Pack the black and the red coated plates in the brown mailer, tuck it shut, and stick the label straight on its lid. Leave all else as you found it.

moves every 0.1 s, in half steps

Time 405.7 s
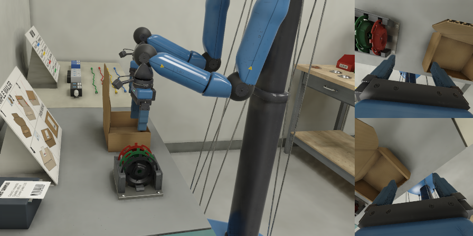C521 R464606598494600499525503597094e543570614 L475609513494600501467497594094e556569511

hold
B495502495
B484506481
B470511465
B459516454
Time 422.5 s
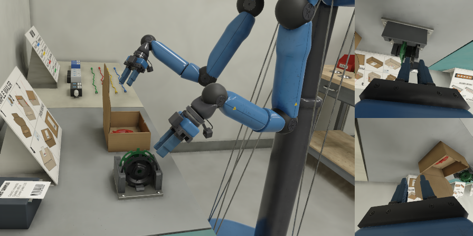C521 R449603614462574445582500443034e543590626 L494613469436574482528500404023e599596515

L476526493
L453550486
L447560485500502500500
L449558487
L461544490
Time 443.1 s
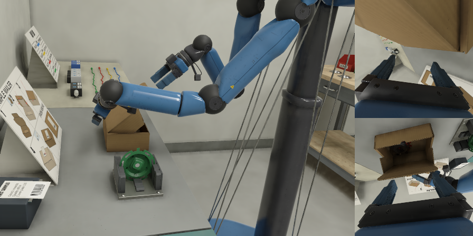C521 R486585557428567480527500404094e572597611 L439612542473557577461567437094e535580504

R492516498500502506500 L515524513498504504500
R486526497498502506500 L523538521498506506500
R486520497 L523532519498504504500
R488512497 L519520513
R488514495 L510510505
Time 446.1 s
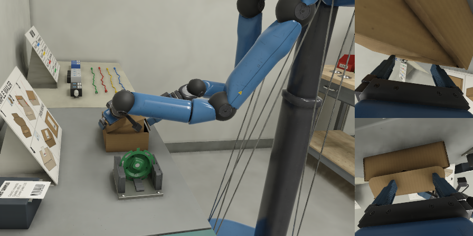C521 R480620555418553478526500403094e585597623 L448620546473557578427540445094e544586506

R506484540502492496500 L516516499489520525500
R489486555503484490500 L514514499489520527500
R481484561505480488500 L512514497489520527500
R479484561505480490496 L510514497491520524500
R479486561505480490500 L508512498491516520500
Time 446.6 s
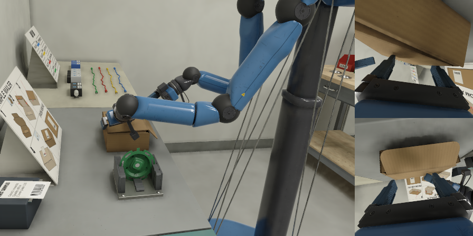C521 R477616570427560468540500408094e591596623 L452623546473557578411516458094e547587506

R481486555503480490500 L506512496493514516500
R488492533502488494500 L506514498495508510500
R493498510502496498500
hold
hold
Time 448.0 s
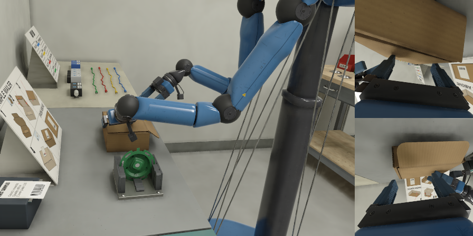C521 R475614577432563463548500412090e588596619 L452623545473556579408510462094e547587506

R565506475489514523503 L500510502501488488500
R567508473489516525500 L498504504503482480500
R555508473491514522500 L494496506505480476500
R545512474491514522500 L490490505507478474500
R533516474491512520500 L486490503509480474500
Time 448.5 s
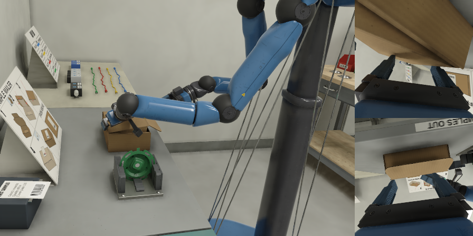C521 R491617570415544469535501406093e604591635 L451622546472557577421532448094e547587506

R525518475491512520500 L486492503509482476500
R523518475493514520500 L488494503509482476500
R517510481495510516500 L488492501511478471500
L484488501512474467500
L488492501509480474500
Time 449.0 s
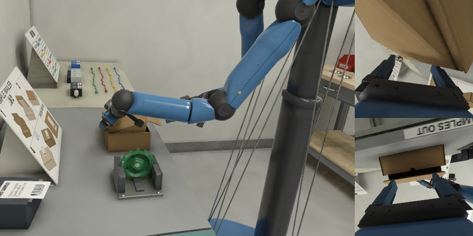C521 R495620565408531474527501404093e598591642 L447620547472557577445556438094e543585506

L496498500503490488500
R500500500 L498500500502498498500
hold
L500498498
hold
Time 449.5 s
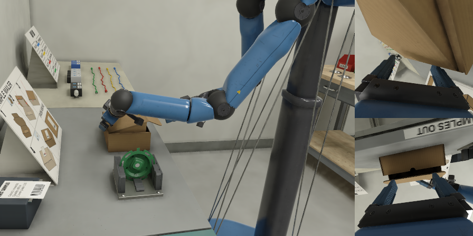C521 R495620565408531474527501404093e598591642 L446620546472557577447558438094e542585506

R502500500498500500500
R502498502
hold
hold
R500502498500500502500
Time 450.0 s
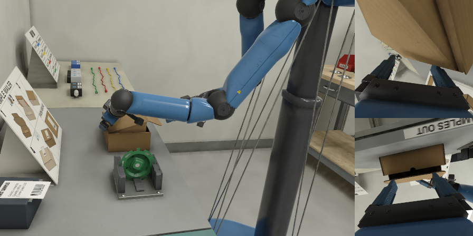C521 R495619565408531474527500404093e598591642 L446620546472557577447558438094e543585506

R495506488499500510500
R491512478495500520500
R491514474491498526500
R491512474491498526500
R487506483495498518500 L500500502500498500500
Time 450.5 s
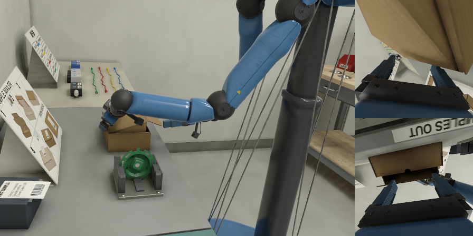C521 R493623560405511472528500404093e594593639 L446620546472557577448558438094e543585506

R481498489497498510500 L502500502
R482492495498500506500
R484488497
R484488497502500496500
R480488495504500492500
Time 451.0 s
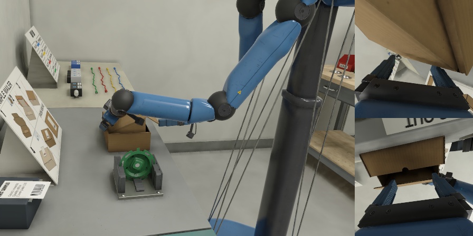C521 R488620558405509472529500404093e592594635 L447620547471557577448558438094e543585506

R474490493503502488500
R470492492505502482500
R466494492507502476500
R466496492507500472500 L502500500498502502500
R468498492508500470500 L504502500498504504500
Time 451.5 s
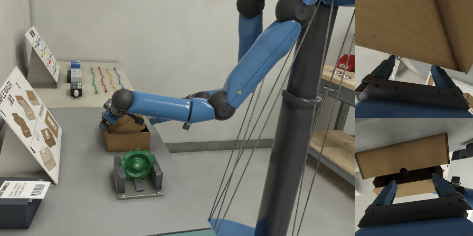C521 R480619556409531473528500404093e590595629 L446619547471557577446557438094e543585506

R472500493510502467500 L506506502496504506500
R482504495510502465500 L508508502494508508500
R492508496510502463500 L510510501493510510500
R500514500510500463500 L510510501493512512500
R504518502510500465500 L512510501493512514500
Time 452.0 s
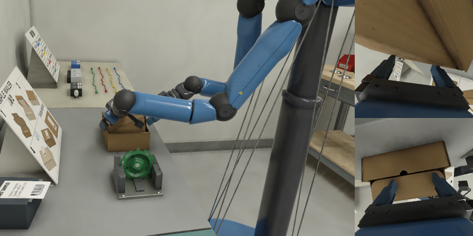C521 R478621555424561477529500404093e583597621 L448620547471557577436548440094e544586506

R508520502510502467500 L512510501495512514500
R508518504510502469500 L510508499495512512500
R504512504505500480500 L508508500496508506500
L504506502498502502500
R498502500
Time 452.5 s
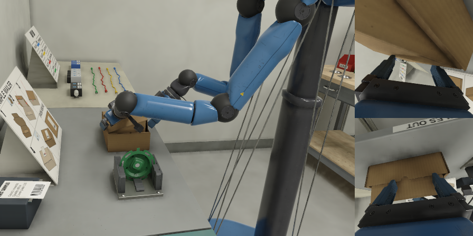C521 R479624555436574480529499404093e577597616 L449621546471557577429541443094e546587506

R498502500502502500500
hold
hold
R511492511 L506506500496506506500
R519482523500500502500 L510510499493512514500
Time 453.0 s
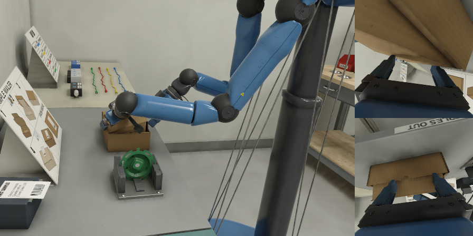C521 R481622557436575481529500404093e578597617 L450622546471557577425537445094e546587506

R508478542498492504500 L512510499491518522500
R489478557498484504500 L514510499489520527500
R477478561498480506500 L512512497489520525500
R475478561498480506497 L510512497491518522500
R475478559498480506500 L508512496493516520500
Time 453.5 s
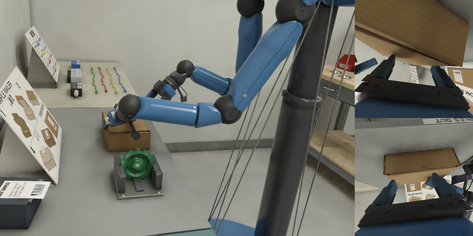C521 R477616572437571469544499410093e585597620 L453624546471557577411514457094e549588506

R479480555498480506500 L506510496493514518500
R488488535
L502506500
L502508500498500502500
L500508500
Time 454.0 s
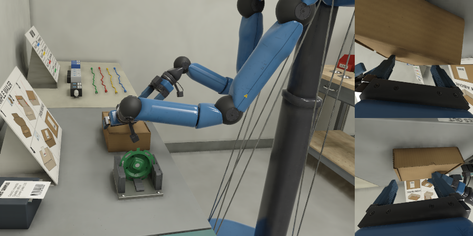C521 R475614578438569464550500414090e585597618 L453624545471556578408508461094e549588506

hold
R500500500500498500500
hold
hold
R498500500
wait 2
R498502500
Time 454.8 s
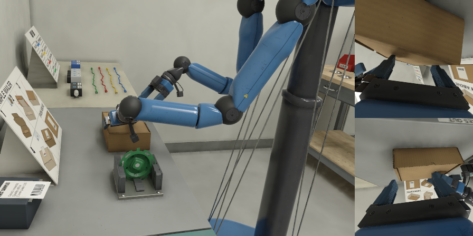C521 R475614578438569463551500414090e585597618 L453624545471556578408508461094e549588506

R496502500
hold
hold
hold
R487498511502486498500 L499468484500494494500
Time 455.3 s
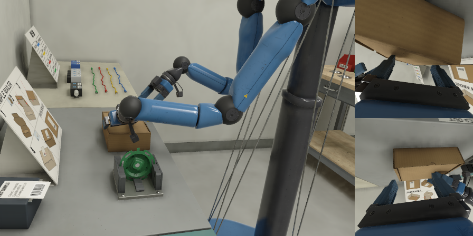C521 R474614578439570462552500415090e585597618 L453624545472557577409509460094e549588506

R475494521502470498500 L496430466501486488500
R471490528500466500500 L496422456503474484500
R473490527500466500500 L502440456507464480500
R473490523502464498500 L504456456509456480500
R473490521502464498500 L506468452509452478494
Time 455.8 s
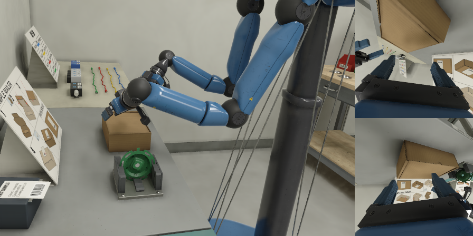C521 R466612585455571445577500437090e570597616 L453607533458559570429527435094e554590504

R473494517502466500500 L501474444513450479500
R473496511502466500500 L495480434519450483485
R474496505502466500500 L486484425525450485500
R474498503504466500500 L482484417527450489480
R474500501504466502500 L482484413530450490500
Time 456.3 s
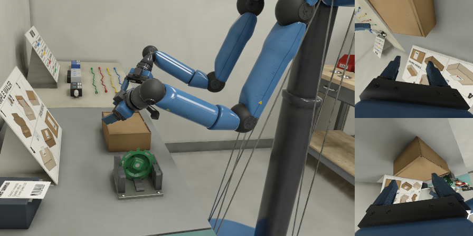C521 R459611588475572435594501466090e551593619 L451602512437553556471552419068e561593502

R474500497502464502500 L479486411532450490490
R476500495502464502500 L479486411532450490500
R474500497504466502500 L479488409530450490491
R474500497504466500500 L481490407530452490500
R474500497502466500500 L481492405530452490494
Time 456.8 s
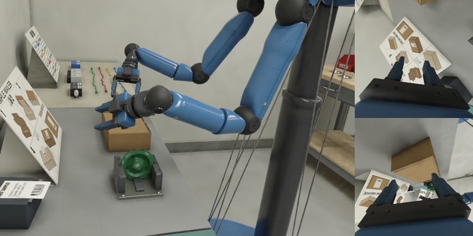C521 R452611587498573432600503500090e533585620 L445599487419546537513575435044e563593498

R474500497502466502500 L481496403528452491500
R476500497504468502500 L481498401526454493496
R486498499502480502500 L483502399526456493500
L483504395526458493496
L485508395524460493500
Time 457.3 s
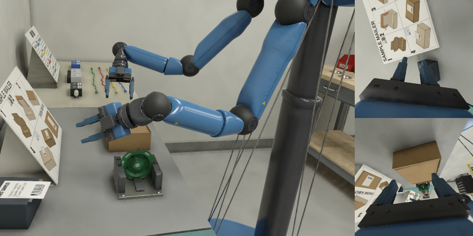C521 R448611586510574433598504519090e521577620 L440599458412546513541586468035e559591492

L485508395522460491497
L485512395524460491500
L485516401522462495500
L488528419518470499500
L491542440512478503500
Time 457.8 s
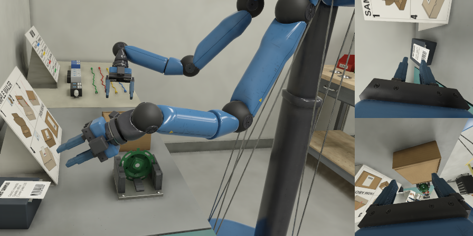C521 R448611586510574433598504518090e521578620 L436605432413549494549587501032e552585483

L494556466506486508500
L499568484503494514497
L500578496499498518500
L500576500497500516500
L502548502499500510500
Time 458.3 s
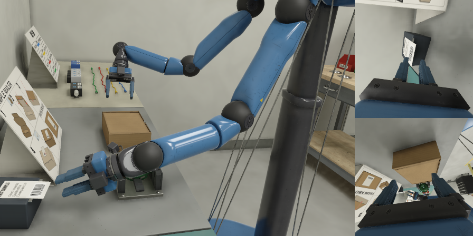C521 R448611586510574433598504518090e521578620 L435623429408538490538592505029e552585482

hold
hold
hold
hold
R500500500 L500500500
hold
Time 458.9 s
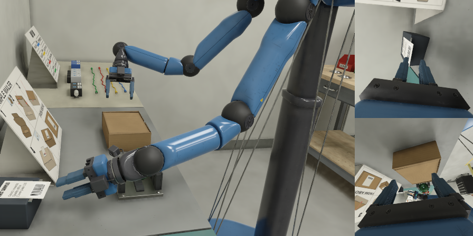C521 R448611586510574433598504518090e521578620 L436624429408537490537593505029e552585482

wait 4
R502498502
hold
R502498500
hold
hold
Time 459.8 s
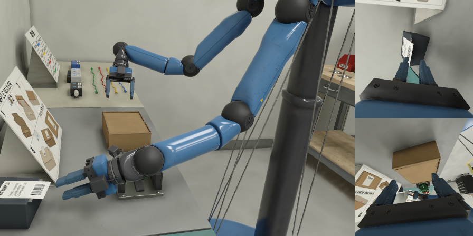C521 R448611586510574433598504518090e522578620 L435624429408537490537593504029e552585482

L474498499500498500497
L452496498
L448496499
L460498496
L478496497
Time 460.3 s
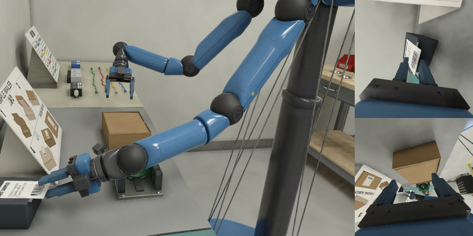C521 R448611586510574433598504518090e522578620 L425623428408537490537593505029e543578478

hold
hold
L502498500500500500474
hold
L500500500
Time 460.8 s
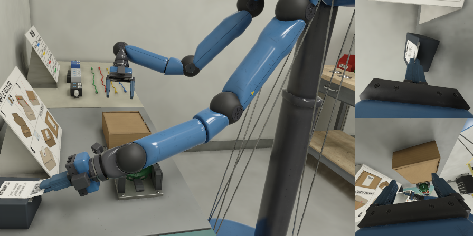C521 R448611586510574433598504518090e522578620 L424622428408537490537593504000e542577477

hold
hold
hold
L504470502
R500500500 L510434501502500496500
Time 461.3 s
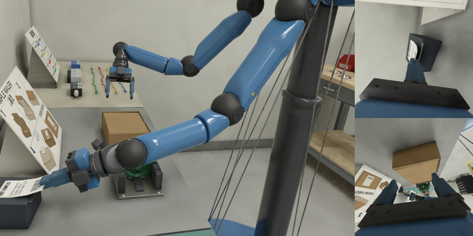C521 R448611586510574433598504518090e522578620 L425618428408537490537593505000e543579478

L516410501501500490500
L520404505501500484500
L523412519501500484500
L526430537501498486500
L527452561501498488500
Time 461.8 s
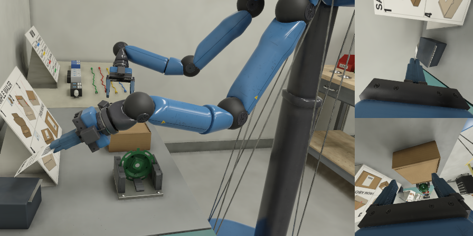C521 R448611586510574433598504518090e522578620 L431596434414549489549587506000e547583482

L530470581502498492500
L531482595502496496500
L533488602502496496500
L533490604502496496500
L533492604500496496500
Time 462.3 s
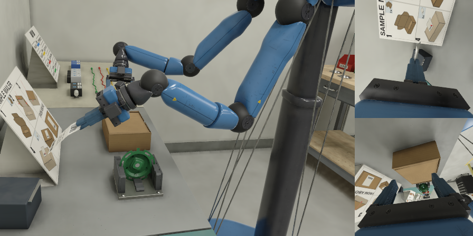C521 R448611586510574433598504518090e522578620 L441591460417554486553584509000e556590495

L533492604500498496500
L533492604502498496500
L531494605502498496500
L529498605500498498500
L529502605500498498500
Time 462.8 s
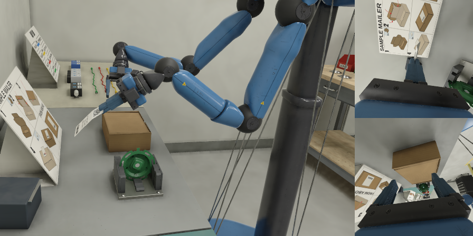C521 R448611586510574433598504518090e522578620 L449590488419556483555583511000e566594506

L527504605
L525506605500498500500
R502504496 L525508605
R509522472 L525512603
R517542449 L523514603502500500500
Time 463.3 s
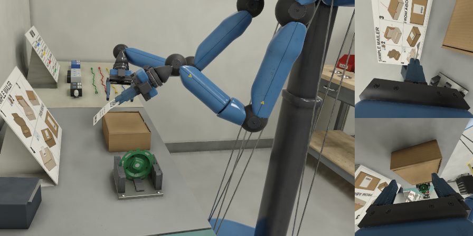C521 R449615582510574433598504518090e523579619 L457592517419556482555583512000e573596512

R518546451 L521516603
R512538463500498500500 L521516603500498500500
R505528482 L521514603
R502522496500500500500 L521516603
R500520502 L515518597500498502500
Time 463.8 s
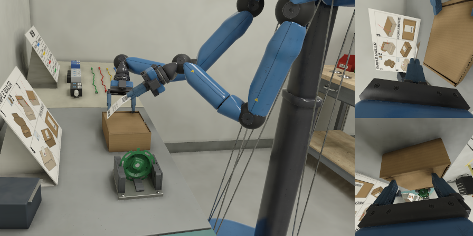C521 R452624576510574433598503519090e525581616 L462597546419556480554583513000e573595518

R500518500 L507522588500494504500
R500514500 L496530576500492504500
L485534563498492504500
R500514500 L486522537498494502500
hold
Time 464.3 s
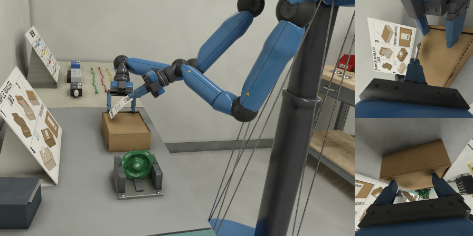C521 R452624576511573433598503519090e525580616 L461603562419553474550585516000e567593527

L498502500502500500500
hold
hold
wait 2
L494502500
L492504498
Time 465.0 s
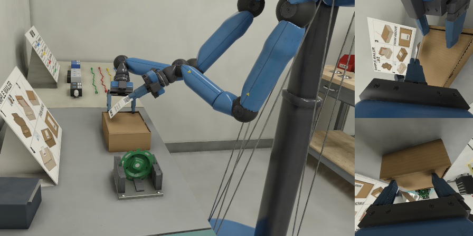C521 R452624576511573433598503519090e525580616 L461603562419553474550585516000e567593527

hold
hold
L496504500
L498518500
L502534500
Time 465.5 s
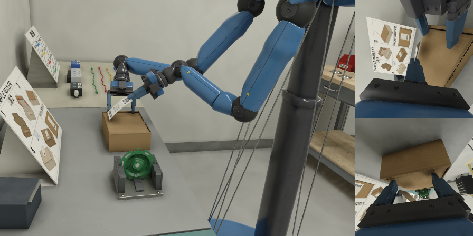C521 R452624576511573433598503519090e525580616 L461605561419553474550585516000e567593527

L508542504
L514544505
L518544505
L516544507
L512542505
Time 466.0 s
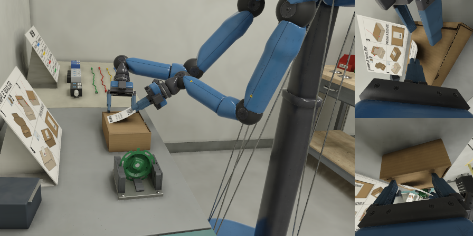C521 R452624576511573433598503519090e525580616 L465616563419553474550585516000e571594525

L510538503500500500513
L504520504
L500504502
L500498502
hold
